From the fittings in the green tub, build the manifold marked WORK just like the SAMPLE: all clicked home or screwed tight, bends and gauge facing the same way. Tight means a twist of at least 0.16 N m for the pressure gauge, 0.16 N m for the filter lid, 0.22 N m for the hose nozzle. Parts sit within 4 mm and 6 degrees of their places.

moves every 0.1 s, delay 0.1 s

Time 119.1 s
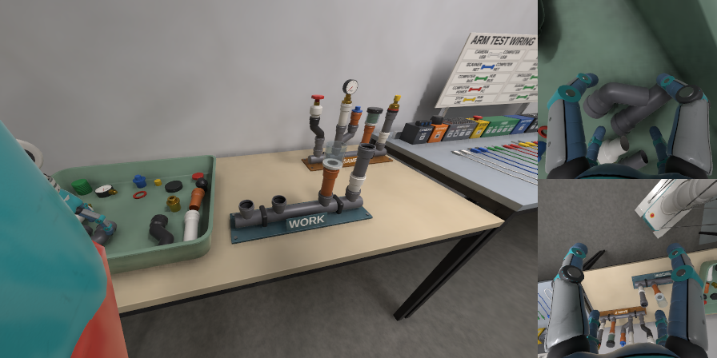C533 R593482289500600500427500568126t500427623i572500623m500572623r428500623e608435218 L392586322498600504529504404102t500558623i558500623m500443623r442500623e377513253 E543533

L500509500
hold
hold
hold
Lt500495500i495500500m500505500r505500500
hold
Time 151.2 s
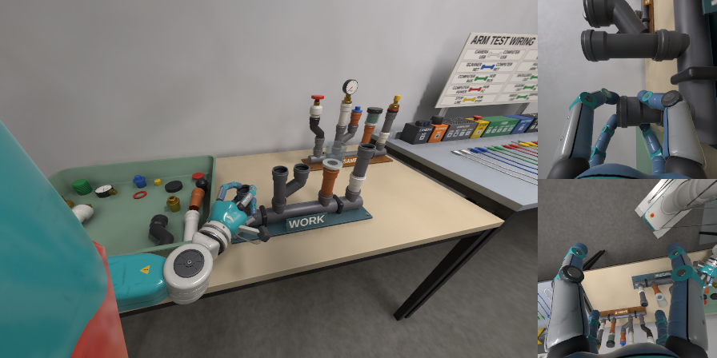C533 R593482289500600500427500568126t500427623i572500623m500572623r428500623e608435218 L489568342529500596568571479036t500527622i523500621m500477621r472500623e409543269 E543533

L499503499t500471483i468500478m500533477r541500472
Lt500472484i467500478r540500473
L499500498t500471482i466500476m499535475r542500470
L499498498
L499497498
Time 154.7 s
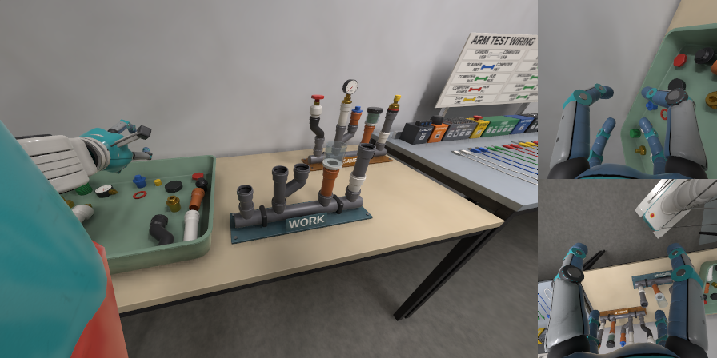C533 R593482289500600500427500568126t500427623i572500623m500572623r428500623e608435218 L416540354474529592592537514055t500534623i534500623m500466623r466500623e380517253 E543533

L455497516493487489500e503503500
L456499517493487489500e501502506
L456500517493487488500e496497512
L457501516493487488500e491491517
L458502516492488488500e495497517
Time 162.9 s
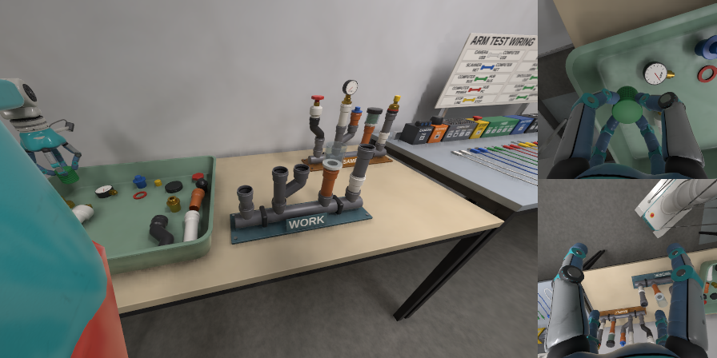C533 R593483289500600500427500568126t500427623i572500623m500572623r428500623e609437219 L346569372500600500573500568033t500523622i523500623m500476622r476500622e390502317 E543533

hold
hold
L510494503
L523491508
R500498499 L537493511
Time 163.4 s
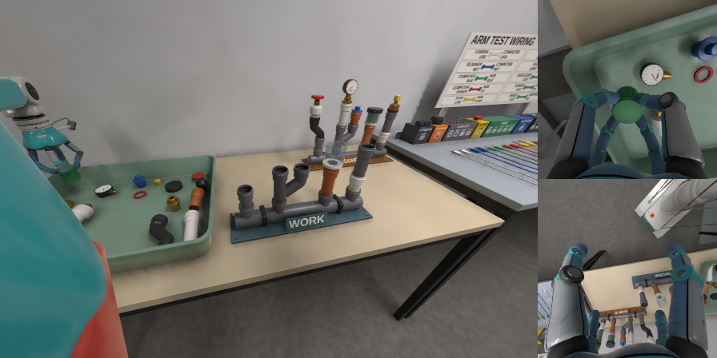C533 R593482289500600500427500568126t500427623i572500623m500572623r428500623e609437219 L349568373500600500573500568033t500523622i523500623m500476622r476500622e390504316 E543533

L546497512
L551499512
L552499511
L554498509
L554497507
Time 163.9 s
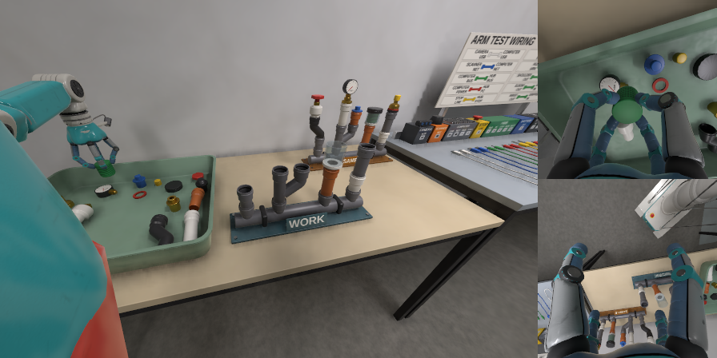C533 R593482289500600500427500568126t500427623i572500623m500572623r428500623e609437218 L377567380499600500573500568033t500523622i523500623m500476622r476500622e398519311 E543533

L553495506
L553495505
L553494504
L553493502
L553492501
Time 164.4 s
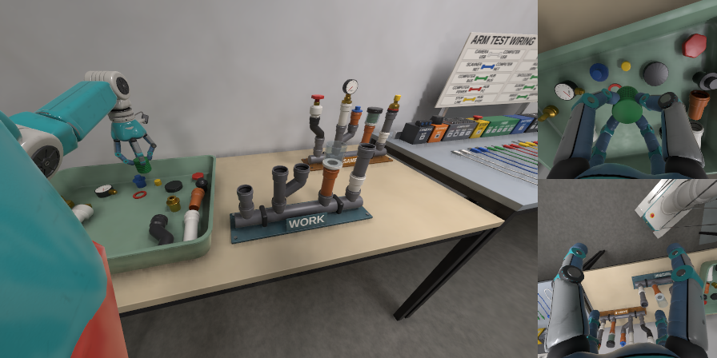C533 R593482289500600500427500568126t500427623i572500623m500572623r428500623e609437218 L406565383499600500573500568033t500523622i523500623m500476622r476500622e410527313 E543533

L553491500500501499500e522509504
L553490499501503498500e520508503
L551489497503507497500
L544490496504511495500
L536491496505515493500
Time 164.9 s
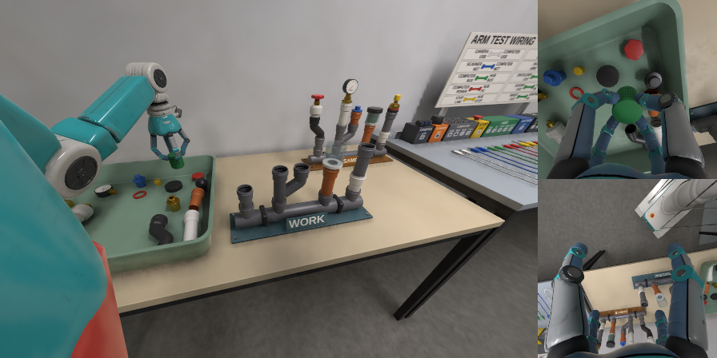C533 R593482289500600500427500568126t500427623i572500623m500572623r428500623e609437218 L434560382504600504579495561033t500523622i523500623m500476622r476500622e421532314 E543533

L531491497506517493500
L529492497506517494500e499502495
L529492496507517494500e489498496
L528491496507517494500e484495498
L527491495507517494500e483493499
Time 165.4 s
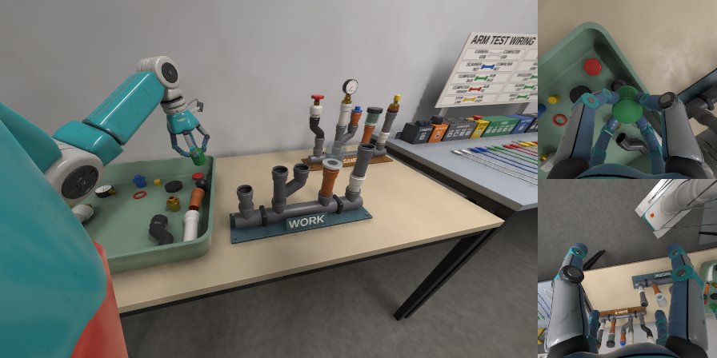C533 R593482289500600500427500568126t500427623i572500623m500572623r428500623e609437218 L450557381518598513593479531033t500523622i523500623m500476622r476500622e419532312 E543533

L527491495507516494500e488495500
L527492494507516495500e497499499
L527491495507517495500
L528491495507517495500
L527490495508517496500
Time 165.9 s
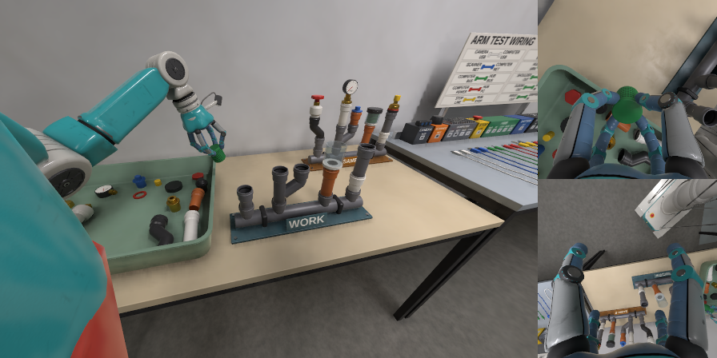C533 R593482289500600500427500568126t500427623i572500623m500572623r428500623e609437218 L464553379530594518595469501033t500523622i523500623m500476622r476500622e416532311 E543533

L527490494508517497500
L527490494509516497500
L528490493509516497500
L528489493509517497500
L529488493509517498500
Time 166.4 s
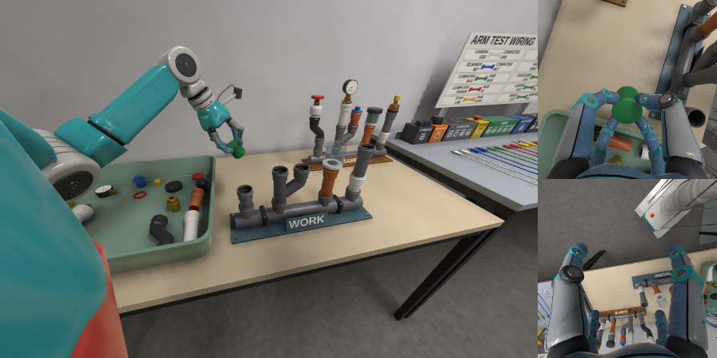C533 R593482289500600500427500568126t500427623i572500623m500572623r428500623e609437218 L480549376541589521589467467033t500523622i523500623m500476622r476500622e419533312 E543533

L529488492509516499500
L530488492509516499500
L530487492509517499500
L531487491509517501500
L532486490510516502500
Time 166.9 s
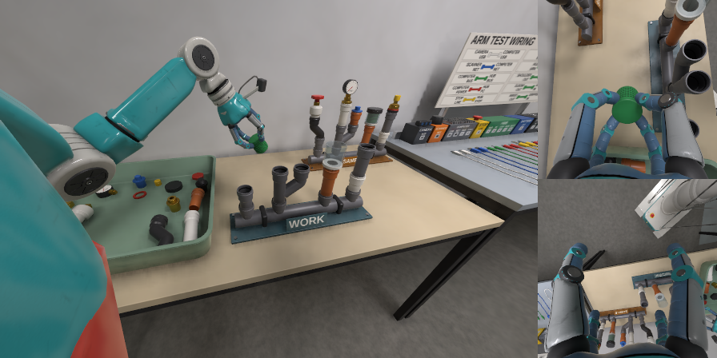C533 R593482289500600500427500568126t500427623i572500623m500572623r428500623e609437218 L496543372549584522573474436033t500523622i523500623m500476622r476500622e424532315 E543533

L533485489510515503500
L535484489509515504500
L536484488508516506500
L537483488508515507500
L538482487507514509500
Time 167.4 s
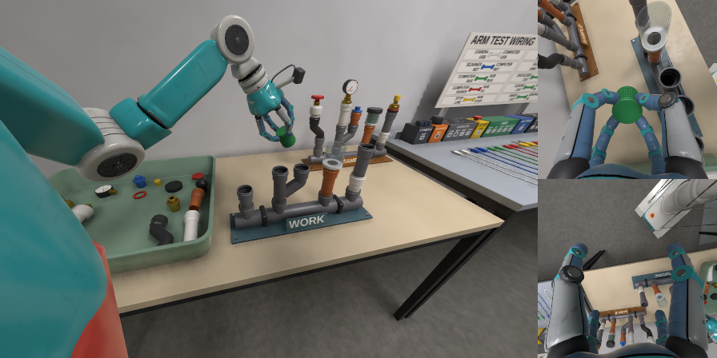C533 R593482289500600500427500568126t500427623i572500623m500572623r428500623e609437218 L516535366548585522552492415033t500523622i523500623m500476622r476500622e434528323 E543533

L538482486505513511500
L537482486503512514500
L535482486501511515500e543467522
L531484487498508516500e539459522
L527486489496506517500i467499479r532499480e538456519
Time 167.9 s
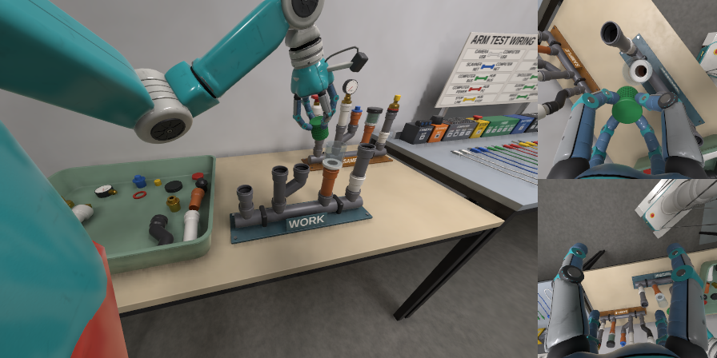C533 R593482289500600500427500568126t500427623i572500623m500572623r428500623e609437218 L536527359532593517531507405033t500523622i523500623m500476622r476500622e455515334 E543533

L522489491493505516500i467499479r532499480e536458513
L517492492492503516500i467499479r532499480e533461508
L511496495492502513500i467499479r532499480e526468504
L505500497493501510500i467499480r532499480e518478501
L502501499495500506500e510487500
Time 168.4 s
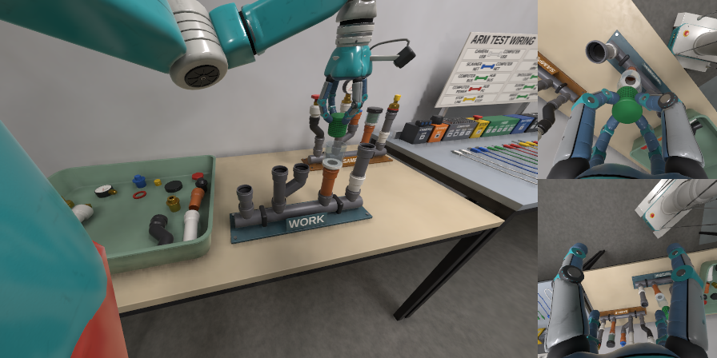C533 R593482289500600500427500568126t500427623i572500623m500572623r428500623e609437218 L545524355504600503522502403033t500523622i523500623m500476622r476500622e474494341 E543533

hold
hold
L499499499500500500500
L499499499
hold
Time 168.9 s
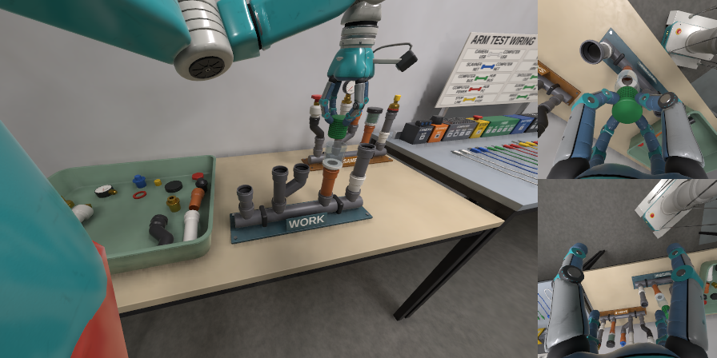C533 R593482289500600500427500568126t500427623i572500623m500572623r428500623e609437218 L545525355500600500522500403033t500523622i523500623m500476622r476500622e476491341 E543533

Li467499479r532499480e499498501
L500500499i467499479r532499480
L500503499i467499480r532499480e498496502
L500505498500500499500i467499480r532499480e497496503
L500503499i467499480r532499480e496498502
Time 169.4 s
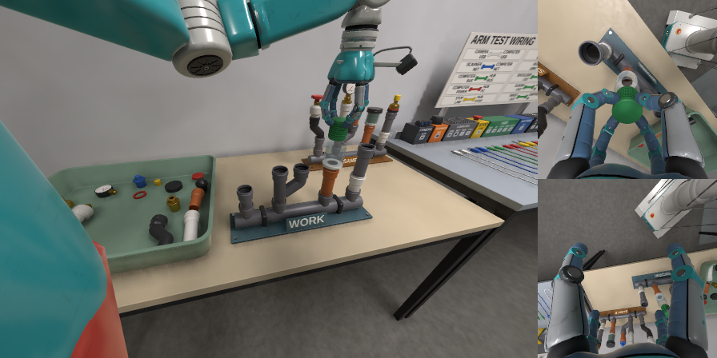C533 R593482289500600500427500568126t500427623i572500623m500572623r428500623e609437218 L546526355500600500522500403033t500523622i523500623m500476622r476500622e476490341 E543533

L500503498i467499479r532499480e498501500
L501504498501500499500i467499479r532499480e499502500
L501504498i467499480r532499480
L499504499i467499480r532499480
L499504499i467499480r532499480
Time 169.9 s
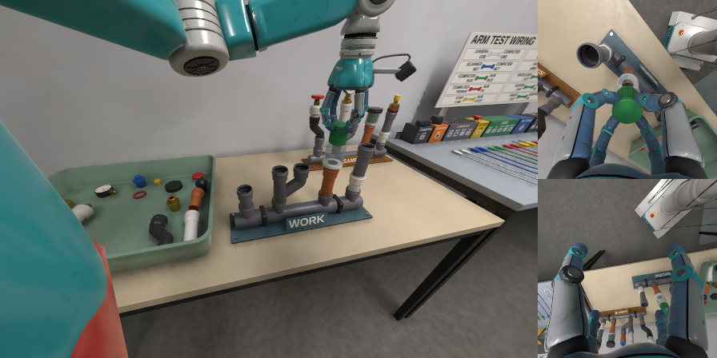C533 R593482289500600500427500568126t500427623i572500623m500572623r428500623e609437218 L546529354502600501522501403033t500523622i523500623m500476622r476500622e475490342 E543533

L499504499i467499480r532499480
L500503499i467499480r532499480
L500503499i467499480r532499480
L499503500i467499480r532499480
L499504500i467499480m501532481r532499480
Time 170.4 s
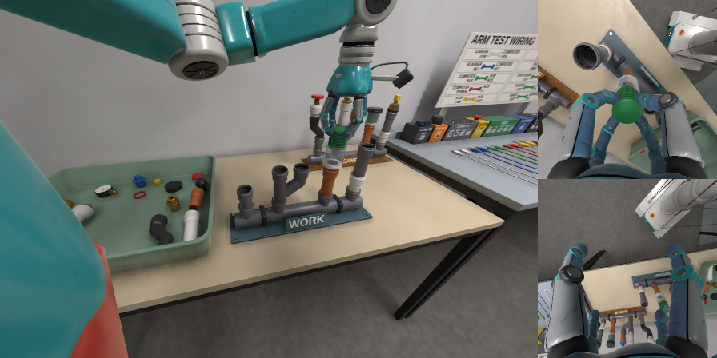C533 R593482289500600500427500568126t500427623i572500623m500572623r428500623e609437218 L546531354502600501522501403033t500523622i523500623m500476622r476500622e475491341 E543533

L499504499i467498480m501532481r532498480
L499504499i467498480r532498480
L499504499i467498480r532498480
L499504499i467498480r532498480
L500503499i467498480r532498480
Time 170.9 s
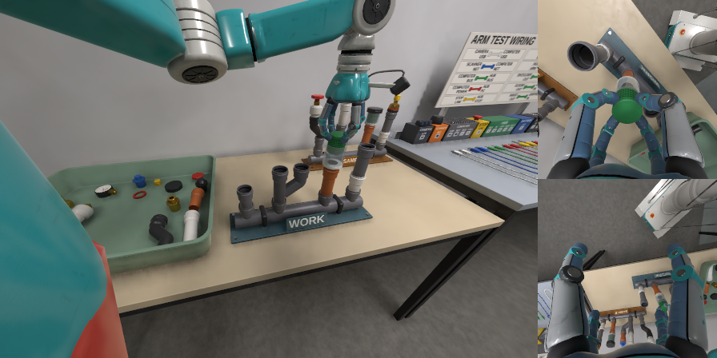C533 R593482289500600500427500568126t500427623i572500623m500572623r428500623e609437218 L546535354502600501523501403033t500523622i523500623m500476622r476500622e474493341 E543533

L500503500i467498480r532498480
L499503500i467498480r532498480
L499504499i467498480m501532481r532498480
L499503499i467498480m501532481r532498480
L499503499i467498480m501532481r532498480
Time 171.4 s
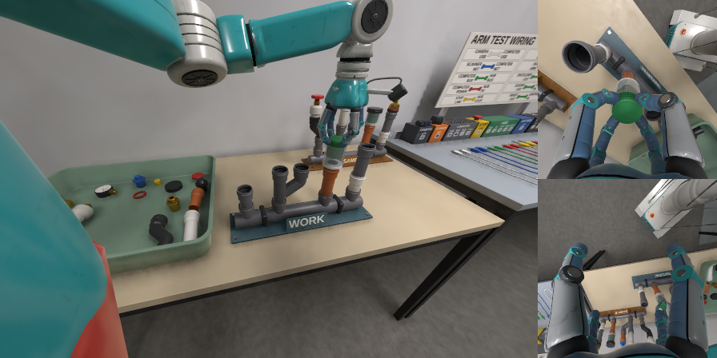C533 R593482289500600500427500568126t500427623i572500623m500572623r428500623e609437218 L546537354502600501522501403033t500523622i523500623m500476622r476500622e474494340 E543533

L499504499i467498480m501532481r532498481
L500498500i467498480m501532481r532498481
L500498500i467498479m501532480r532498481
Li467498480m501532481r532498481
Li467498480m501532481r532498481
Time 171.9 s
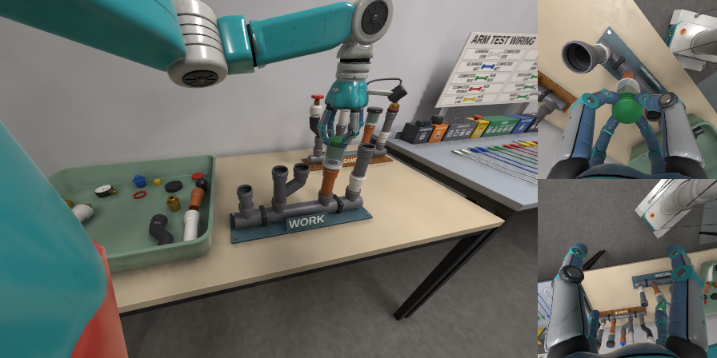C534 R593482289500600500427500568126t500427623i572500623m500572623r428500623e609437218 L546537354502600501522501403033t500523622i523500623m500476622r476500622e474494340 E543533

Li467498480m501532481r532498481
Li467498480m501532481r532498481
Lt500483491i474499486m501526487r525499487
L499499499t500494498i490499497m500510497r509499497
Lt500501500i501500500m500499500r499500500
Lt500502500i502500500m500498500r498500500
L499498499t500503500i503500500m500497500r497500500
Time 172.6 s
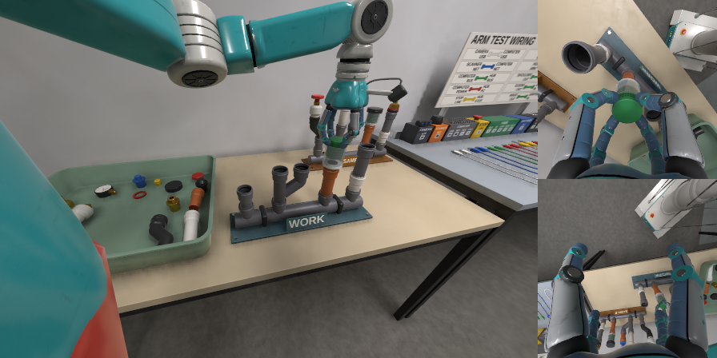C533 R593482289500600500427500568126t500427623i572500623m500572623r428500623e609437218 L546537354502600501522501403036t500524623i525500623m500475623r475500622e474494340 E543533

Lt500503500i503500500m500497500r496500500
L499495500t500512500i512500500m500488500r488500500
L495486499t500514500i514500500m500486500r486500501
L488478499499499498500t500512500
L474479499496495495500
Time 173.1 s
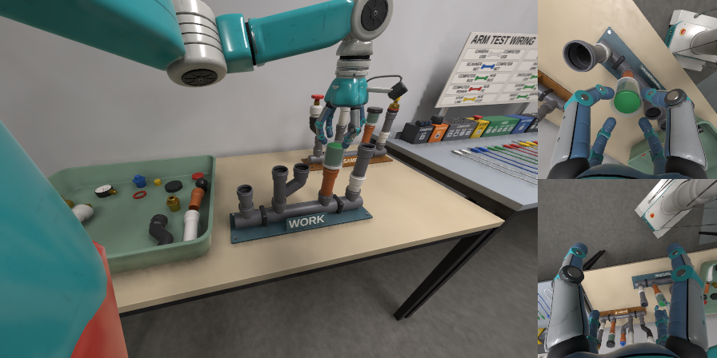C533 R593482289500600500427500568126t500427623i572500623m500572623r428500623e609437218 L545534354502600501523500403062t500538623i537500624m500462623r463500623e472493342 E543533

L459485499494491492500i503500500r497500500
L450492500494489492500
L447498501495490494500
L448504502496490496500
L449508503496490497500
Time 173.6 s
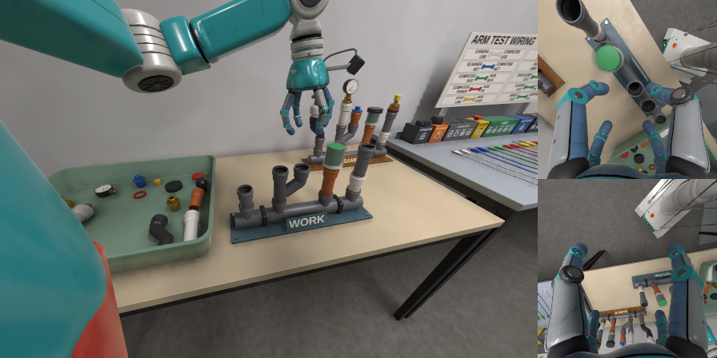C533 R593482289500600500427500568126t500427623i572500623m500572623r428500623e609437218 L525529354514599494536489407070t500542623i541500623m500459623r459500623e449497344 E543533

L450511504497491498500
L451513504498492499500
L452516504498492500500
L453519505498492501500
L454521506500492502500
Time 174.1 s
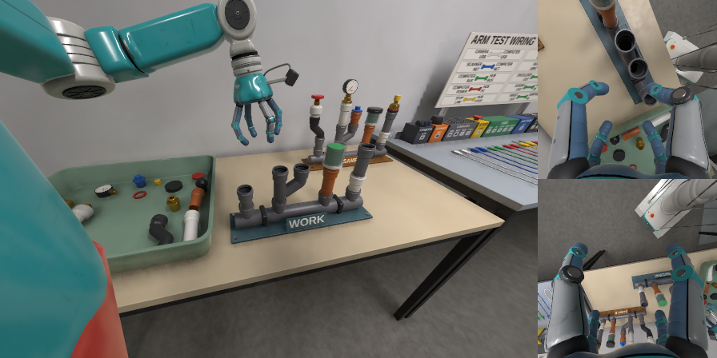C533 R593482289500600500427500568126t500427623i572500623m500572623r428500623e609437218 L498536357519598492551483416070t500542623i541500623m500459623r459500623e420499339 E543533

L455523506501492503500
L457525506501492503500
L458527507501492504500
L459528508502492505500
L460529508503493505500
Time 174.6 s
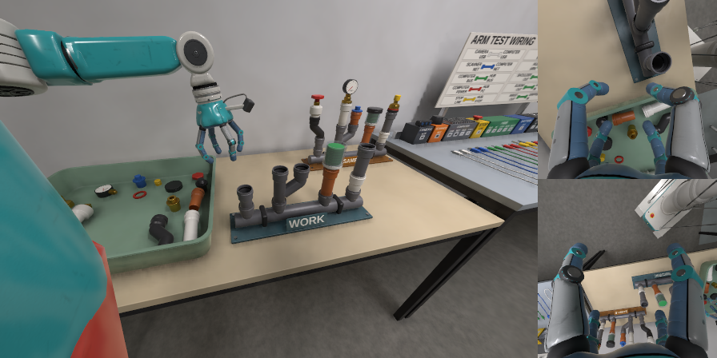C533 R593482289500600500427500568126t500427623i572500623m500572623r428500623e609437218 L474550361515599495564487424070t500542623i541500623m500459623r458500623e402497330 E543533

L463531507504493505500
L465531507504492506500
L470530506504493506500
L475527506504494506500
L482523504504495505500
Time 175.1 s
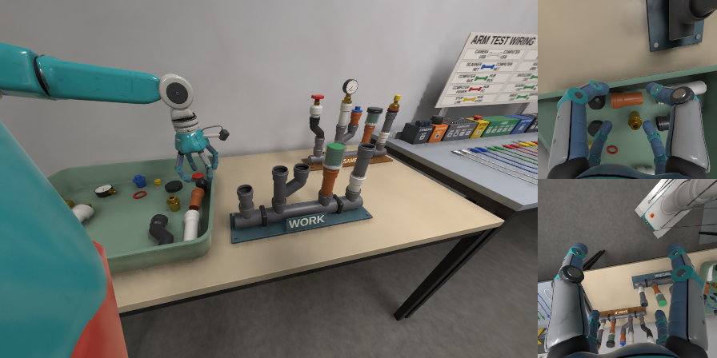C533 R593482289500600500427500568126t500427623i572500623m500572623r428500623e609437218 L454567365505600503575498433070t500542623i541500623m500459623r458500623e394498323 E543533

L488517502503497503500
L494509501502498502500
L498503500
hold
hold
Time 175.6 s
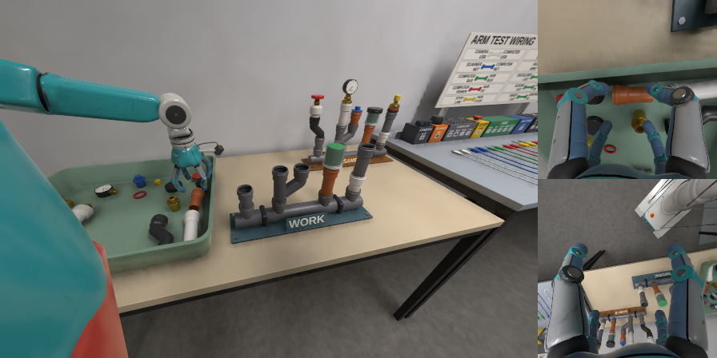C533 R593482289500600500427500568126t500427623i572500623m500572623r428500623e609437218 L449576367499600508578506438070t500542623i541500623m500459623r458500623e394501321 E543533

hold
L496508499
L493519499500499500500
L493525499500498500500
L495526499
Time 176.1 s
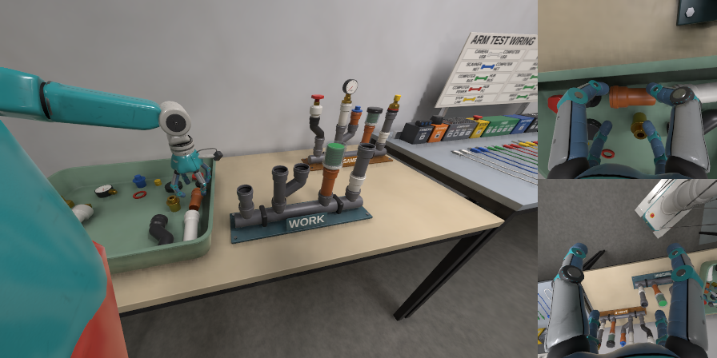C533 R593482289500600500427500568126t500427623i572500623m500572623r428500623e609437218 L447582367499600508579505439070t500542623i541500623m500459623r458500623e394503320 E543533

L498522499
L499516499e505507500
L500508500
hold
hold
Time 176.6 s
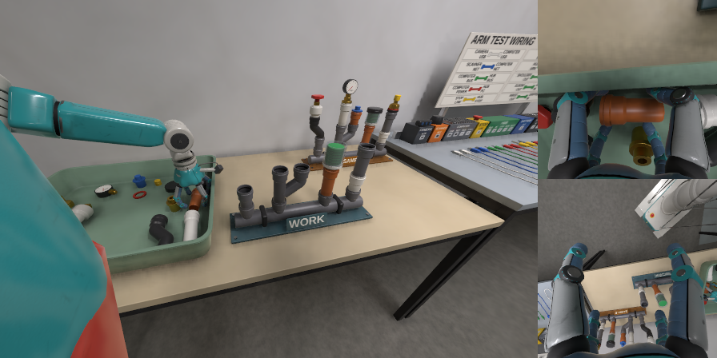C533 R593482289500600500427500568126t500427623i572500623m500572623r428500623e609437218 L446591366499600508579505439070t500542623i541500623m500459623r458500623e396508319 E543533

L499498499
Lt500496500i496500500m500504500r504500500
Lt500495500i495500500m500505500r505500500
Lt500495500i495500500m500505500r505500500
Lt500495500i494500500m500505500r505500500
Lt500495500i494500500m500505500r505500500
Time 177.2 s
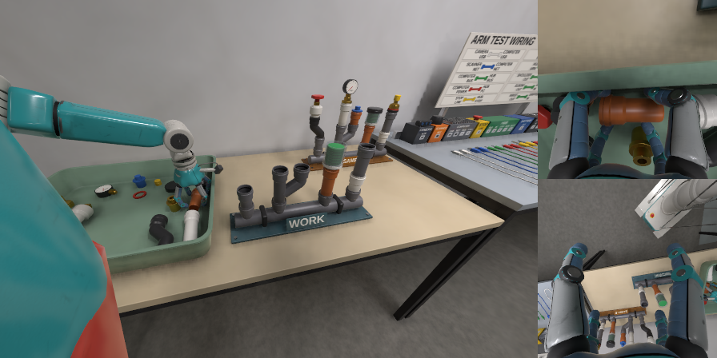C533 R593482289500600500427500568126t500427623i572500623m500572623r428500623e609437218 L446591366499600508579505439062t500537623i537500624m500462623r462500623e396508319 E543533

Lt500495500i499500500m500499500r506500500
Lt500495500m500499500r506500500
Lt500496500r506500500
Lt500496500r506500500
Lt500500501i498500499m500501500r502500499
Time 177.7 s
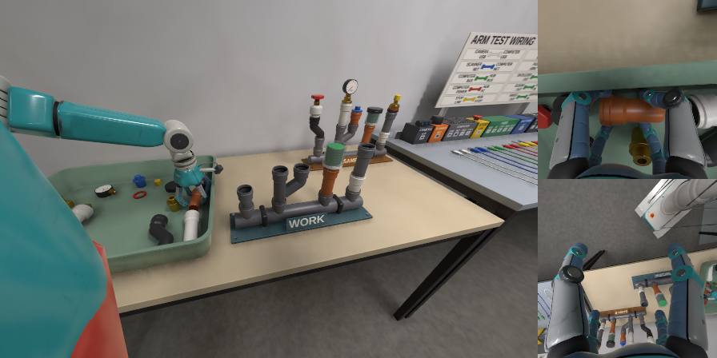C533 R593482289500600500427500568126t500427623i572500623m500572623r428500623e609437218 L446591366499600508579506439054t500530623i536500624m500462623r470500624e396508319 E543533

Lt500491497i484500495m500515496r514500495
Lt500482492i471500489m500529490r527500487
Lt500475487i464500482m500536483r535500480
Lt500477488i465500483m500534484r533500481
Lt500478489i466500484m500533485
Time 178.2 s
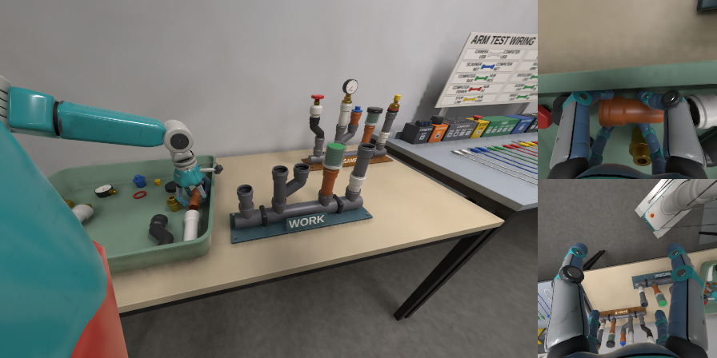C533 R593482289500600500427500568126t500427623i572500623m500572623r428500623e609437218 L446591366499600508579506439047t500526622i533500622m500466622r473500622e396508319 E543533

Lr532500482
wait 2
L500484499
L500471499501500500500
L499471499506501499500
L500478498511503497500
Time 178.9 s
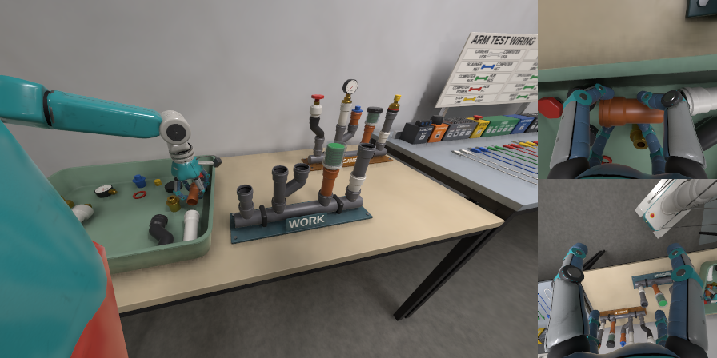C533 R593482289500600500427500568126t500427623i572500623m500572623r428500623e609437218 L446584366499600510579507439047t500526622i532500622m500466622r473500622e394505319 E543533

L501484496514504496500
L502487495516504496500
L503488494517504496500
L504487493518504496500
L506486493518504495500
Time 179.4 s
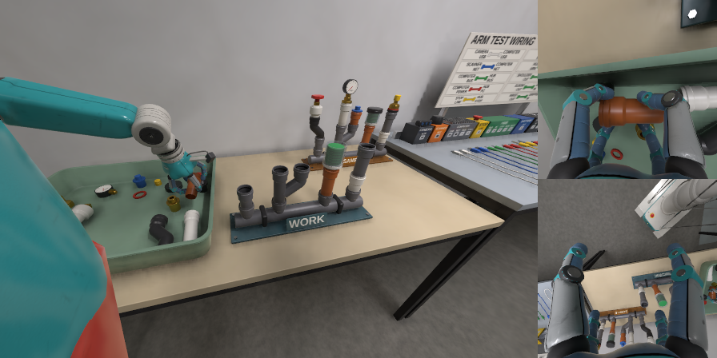C533 R593482289500600500427500568126t500427623i572500623m500572623r428500623e609437218 L447576365508591540575521438047t500526622i532500622m500466622r473500622e384500311 E543533

L508486493518503495500
L509485492518502495500
L511484492518502495500e494516476
L512483492518501495500e498519476
L514483492518500495500e502524474
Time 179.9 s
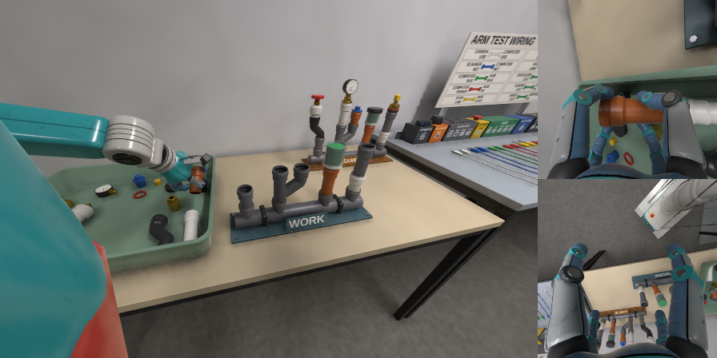C533 R593482289500600500427500568126t500427623i572500623m500572623r428500623e609437219 L453567361518572567576534444047t500526622i532500622m500466622r473500622e380507298 E543533

L517482491518499496500e506528473
L521480491518499496500e511531474
L524478491519498495500e516533476
L528477491519497495500e522534479
L533476491518496496500e530537483
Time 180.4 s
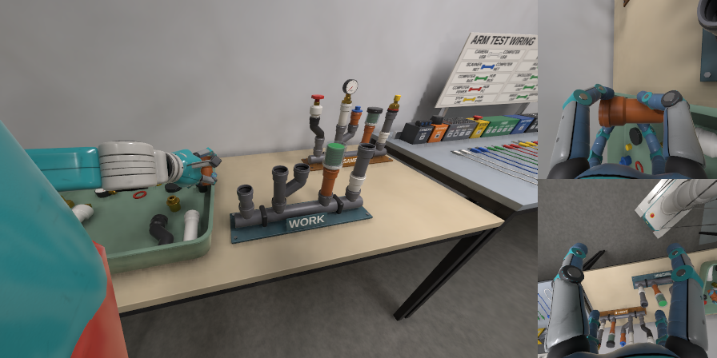C533 R593482289500600500427500568126t500427623i572500623m500572623r428500623e609437219 L465557357520544588581544460047t500526622i532500622m500466622r473500622e387524285 E543533

L537475491517494497500e539539487
L541475491516492498500e548539492
L544474491515491498500e556535497
L547474492513490500500e562531501
L547476493511489502500e567526504
